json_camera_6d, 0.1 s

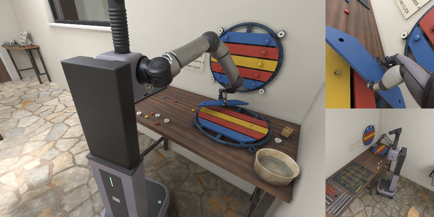R 391 -44 1049, 0 86 51, -6 -50 86, 53, tips 12 7 105, 17 73 106, 3 73 105, -10 73 102. Base. Camera 594, 0 -86 -51
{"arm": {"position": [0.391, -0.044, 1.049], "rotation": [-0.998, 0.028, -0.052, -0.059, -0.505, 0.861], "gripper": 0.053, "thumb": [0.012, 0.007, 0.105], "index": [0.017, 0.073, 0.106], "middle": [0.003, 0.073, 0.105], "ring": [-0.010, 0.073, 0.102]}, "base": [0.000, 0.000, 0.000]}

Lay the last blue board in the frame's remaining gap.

{"arm": {"position": [0.458, -0.038, 1.043], "rotation": [-0.946, -0.161, 0.280, 0.323, -0.483, 0.814], "gripper": 0.038, "thumb": [0.012, 0.025, 0.103], "index": [0.017, 0.062, 0.105], "middle": [0.003, 0.067, 0.104], "ring": [-0.011, 0.070, 0.102]}, "base": [0.000, 0.000, 0.000]}
